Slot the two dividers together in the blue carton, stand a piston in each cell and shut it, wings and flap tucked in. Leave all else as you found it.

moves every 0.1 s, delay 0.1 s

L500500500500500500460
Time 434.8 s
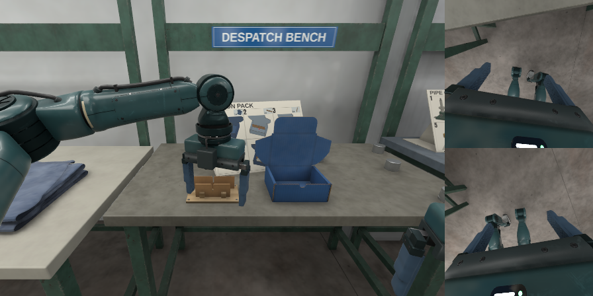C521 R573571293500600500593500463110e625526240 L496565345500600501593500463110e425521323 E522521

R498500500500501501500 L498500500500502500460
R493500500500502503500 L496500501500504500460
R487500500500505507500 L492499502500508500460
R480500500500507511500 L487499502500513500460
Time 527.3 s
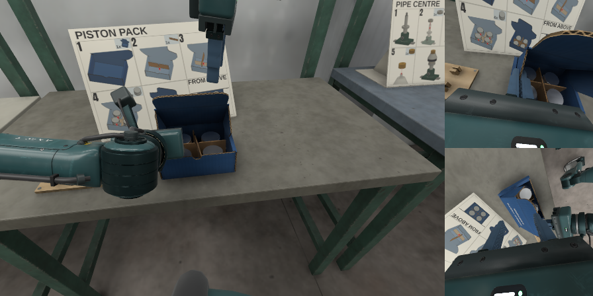C540 R496537349491599509492508401058e565494304 L466568345488543590599499514003e397537291 E493540

R475504497495487494500
R479506497496489495500
R485505498497493497500
R492503498499496498500
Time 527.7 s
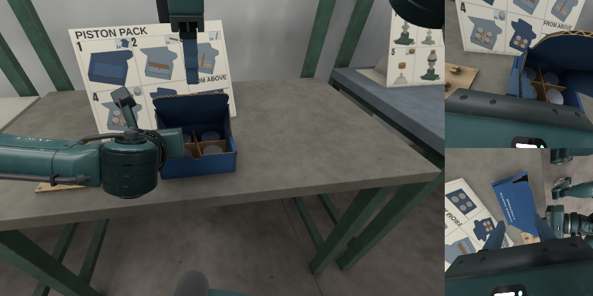C540 R486538348499600500511501401058e548497306 L466569345488543590599499514003e398537291 E493540

R497501499
hold
hold
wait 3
R501500501
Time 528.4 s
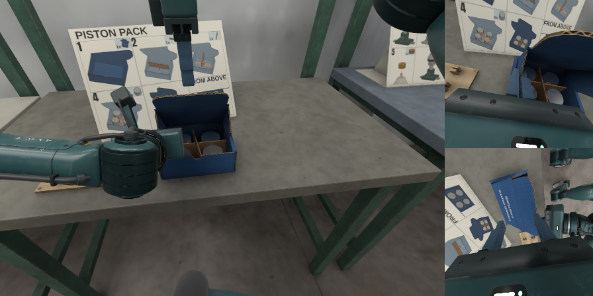C540 R484539348500600500513500401058e545498307 L466569345488543590599499514003e397537291 E493540

hold
hold
hold
R500503500e500498498
R500506500
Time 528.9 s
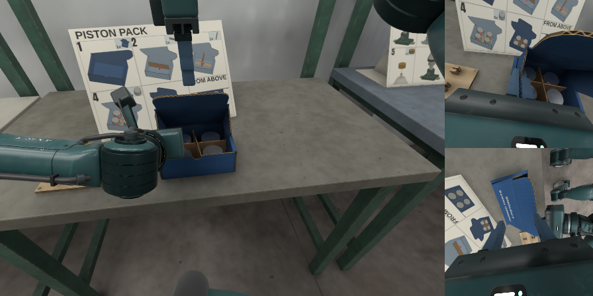C540 R484539348500600500513500401058e545498307 L466569345488543590599499514003e397537291 E493540

R500510499
R501513499500499500500
R501513498500498500500
R501513496
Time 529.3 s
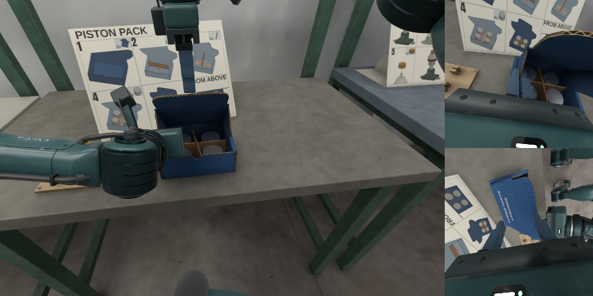C540 R485543348500600500513500401059e546498307 L466568345488543590599499514003e397537291 E493540

R502515496500499500500
R502516496
R502517497
R502517499
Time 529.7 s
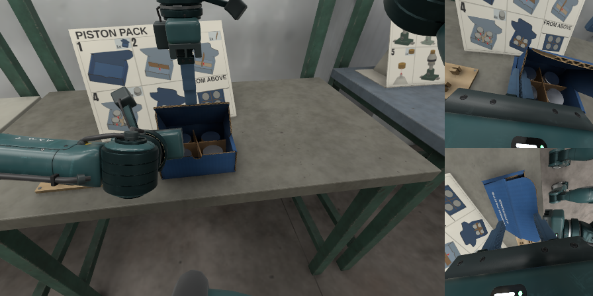C540 R485547345500600499515499401060e549499308 L466569345488543590599499514003e397537291 E493540

R501517501
R500515500
R500511501
R500508501 L501501500499500500511
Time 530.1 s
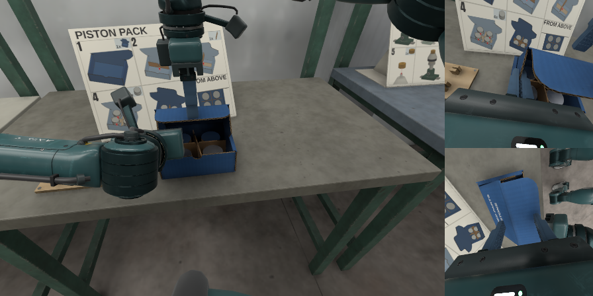C540 R485553344500600499515499401059e551500309 L466569344488543589599499514003e397537291 E493540

hold
L500500501
hold
hold
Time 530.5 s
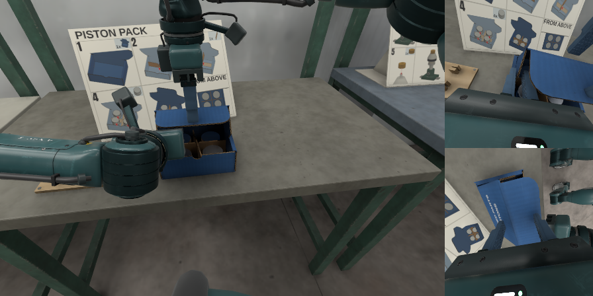C540 R485555343500600499515499401059e551501309 L466569344488544589599499514014e398537291 E493540

L500497498
L500494494
L500490490
R501502502 L497487489
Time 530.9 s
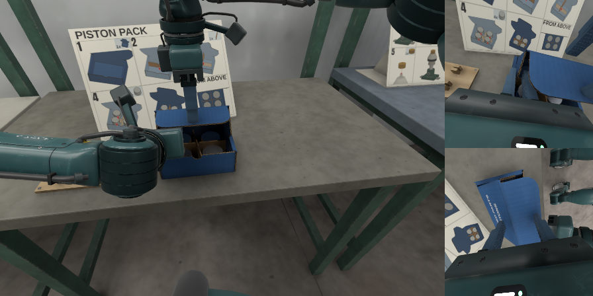C540 R485555343500600499515499401059e551501309 L466567343488544589599499514014e398537291 E493540

R501504502502500500500 L488486493
R500506501503500500500 L477486499e477491481
R500508501504500500500 L465486508e467492471
R502514500505500500500 L457486516e465496465
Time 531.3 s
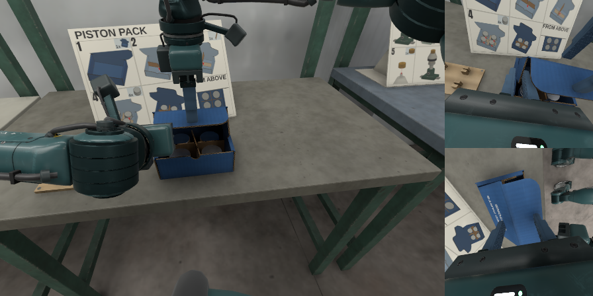C540 R485555344499600501515501401058e552500309 L461562340488544589599500513014e392534287 E493540

R501511501507500501500 L456489521e468499464
R501509502509500501500 L457488523
R500507502510500502500 L459489523
R500507502511500502497 L462491522
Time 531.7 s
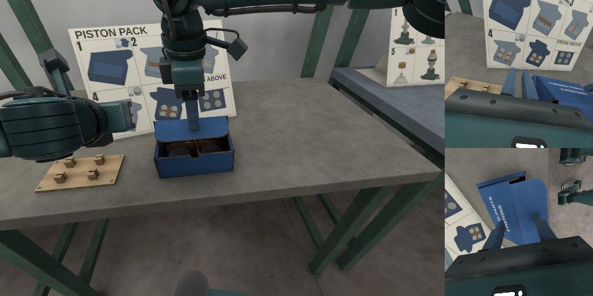C540 R485559343499599510515510402059e555499309 L442556348488544589599499514014e379533272 E493540

R500507502511500501496e505490493 L472493516
R500506502511500501497e504489493 L482495510
R500506502511500502496 L491497505
R500506502511500502500
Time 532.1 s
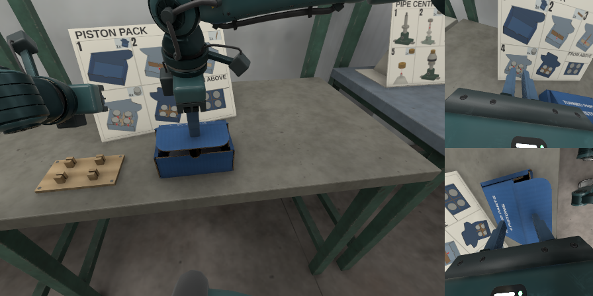C540 R485562343496597525515526405054e557496306 L430553355488544589599499514014e374534264 E493540

R500505502511500502500
R500504501511500502497
R500504501511500501500
R500505502511500501497
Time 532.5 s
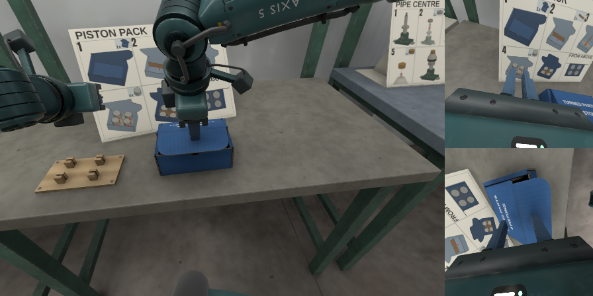C540 R485564343493591541514541410049e558493304 L429553356488544589599499514014e374534264 E493540

R500505503510500502500
R500505502509500501497
R500503501507500501500
R500502501505501501497
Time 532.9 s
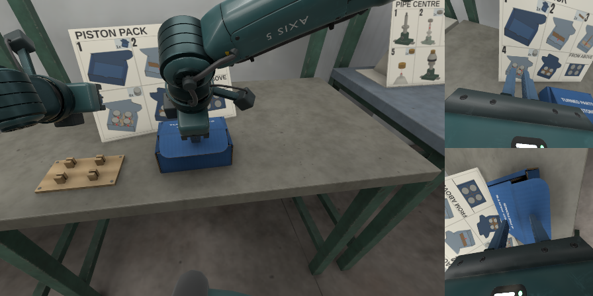C540 R485566344491584554513555417043e557490301 L429553356487544589599499514014e374534264 E493540

hold
hold
hold
R499501502501500500497
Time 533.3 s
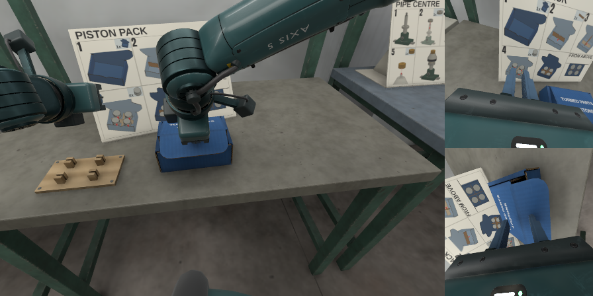C540 R485566344491581557512558419040e557489301 L429553356487544589599499514014e374534264 E493540

R498502504
R498504506501499500497
R497505508501499500500
R497505509
